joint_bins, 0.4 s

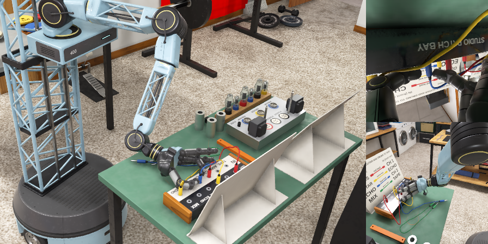R joints -14 83 -40 102 -9 -81 -39, 881 -153 82, 96 13 -26, -8 98 19, 22, tips 0 -23 158, 30 120 161, 0 22 160, -30 121 160. Torso joints 647. Base. Camera 1484 -1294 1184, -43 71 -55, 83 55 5

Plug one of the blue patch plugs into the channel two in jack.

116 115 101 147 80 148 132 45 128 128 128 128 128 128 128 127 128 128 128 129 128 128 128 128
